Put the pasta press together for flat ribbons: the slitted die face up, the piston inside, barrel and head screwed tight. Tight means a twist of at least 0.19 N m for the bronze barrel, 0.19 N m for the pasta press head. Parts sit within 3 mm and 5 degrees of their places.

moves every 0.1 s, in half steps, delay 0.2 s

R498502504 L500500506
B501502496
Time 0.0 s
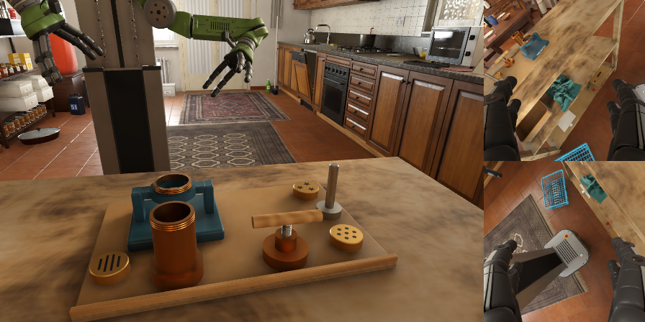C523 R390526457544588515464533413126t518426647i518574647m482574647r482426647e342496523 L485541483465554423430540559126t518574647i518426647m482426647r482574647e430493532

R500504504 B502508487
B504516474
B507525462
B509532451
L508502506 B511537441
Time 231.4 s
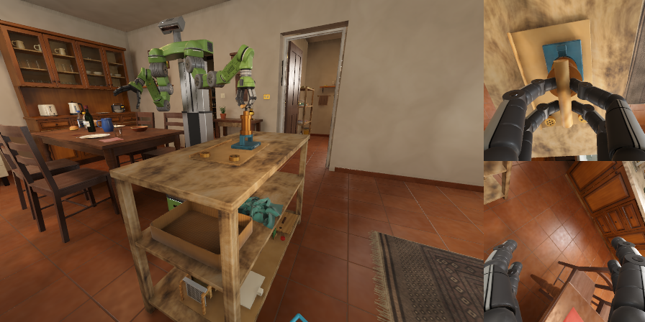C518 R305494588467571438423442474126t518426647i518574647m482574647r482426647e329506679 L508506520500600500582500443010t519511644i518485645m482489644r482515645e461465578

hold
Li500542470
hold
hold
L498496504500496500500t500485493i500528485m500521490r500472486
L498496504500492500500t500497499i500506499m500504499r500494499
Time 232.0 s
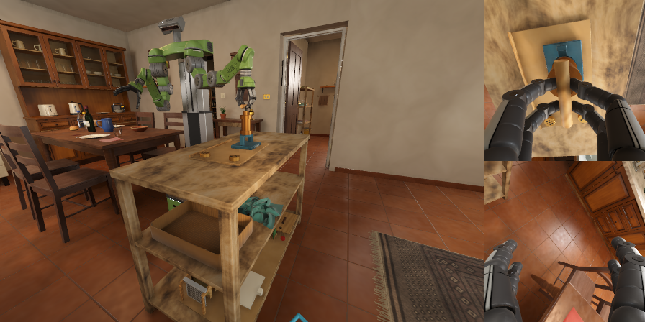C518 R305494588467571438423442474126t518426647i518574647m482574647r482426647e329506679 L508506520500600500583500444010t519511644i518486645m482489644r482515644e461465578

Lt500501500i500499500m500499500r500501500
L498498504500504500500i500499500r500501500
L500500503500502500500t500501499i500499499m500500499r500501499
L500496503500498500500t500501499i500498499m500499499r500501499
L498480504t500508500i500492500m500490500r500508500
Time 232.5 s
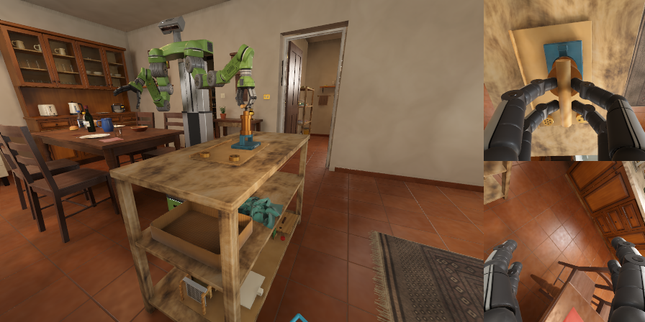C518 R305494588467571438423442474126t518426647i518574647m482574647r482426647e329506679 L507506520500600500584500446015t519515645i518484646m482487645r482518645e461464578

Re499502498 L498462504497500500500t500518501i500485501m500481501r500517501e498472504
Re500504497 L493460508491500494500t500521502i500481502m500477502r500520502e487484517
Re500504497 L490466513482500489500t500517501i500483501m500482501r500516501e478512531
L482472516475500486500t500509501m500489501
L477474519471500484500
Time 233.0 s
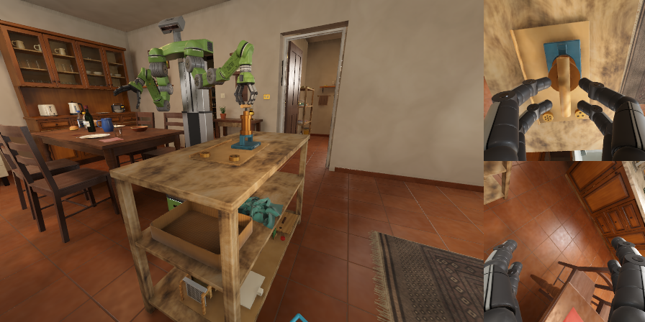C518 R305494588467571438423441474126t518426647i518574647m482574647r482426647e329506678 L507500520502600497585497447044t519531646i518471646m482471646r482531646e460461579

L477476519471500484500
L479478518471500484500
L480482517471500484500
L479482515471500484500
L477480517471500484500
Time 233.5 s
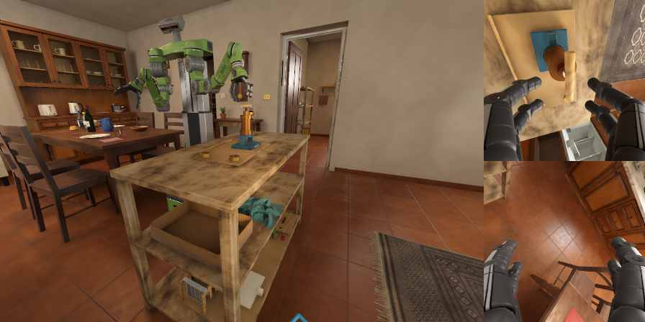C518 R305494588467571438423442474126t518426647i518574647m482574647r482426647e329506678 L502493523517594471582471452063t519540646i518460646m482460647r482540646e450475592

L479480518471500484500
L480482517471500484500
L481484514472500486500
L484488512479500488500
L490490510485500494500
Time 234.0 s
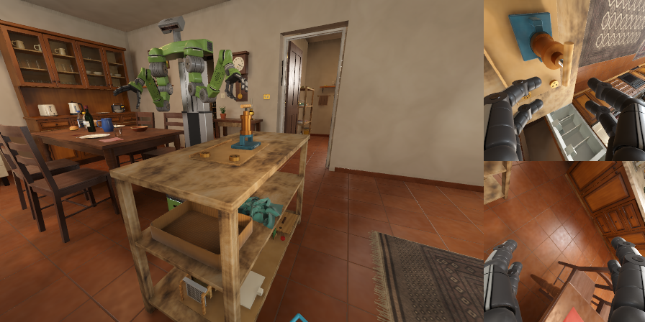C518 R305494588467571438423442474126t518426647i518574647m482574647r482426647e329506678 L497488527531579446576446464063t519540646i518460646m482460647r482540646e441490604

L495494506492500496500
hold
hold
hold
hold
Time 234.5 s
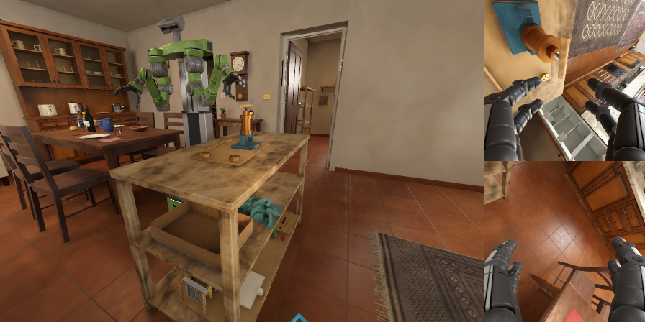C518 R305494588467571438423441474126t518426647i518574647m482574647r482426647e329506678 L495486528536569438572437471063t519540646i518460646m482460647r482540646e436496609

hold
hold
hold
hold
hold
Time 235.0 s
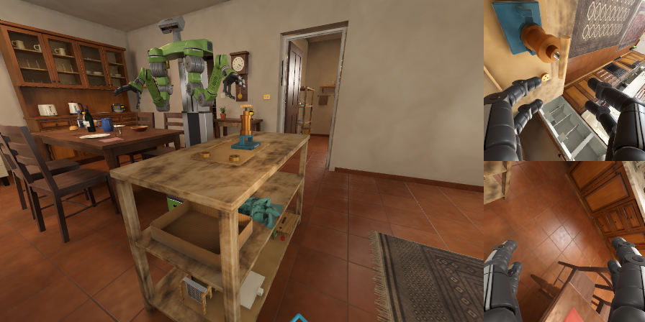C518 R305494588467571438423442474126t518426647i518574647m482574647r482426647e329506678 L495486528536570438572437471063t519540646i518460646m482460647r482540646e436495609

hold
hold
hold
hold
hold
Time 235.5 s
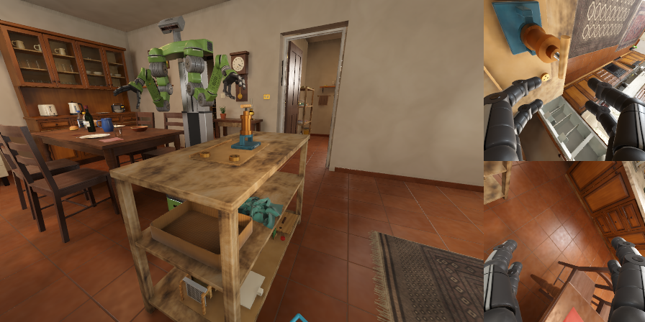C518 R305494588467571438423442474126t518426647i518574647m482574647r482426647e329506678 L495486528535570438572437471063t519540646i518460646m482460647r482540646e436495609

done
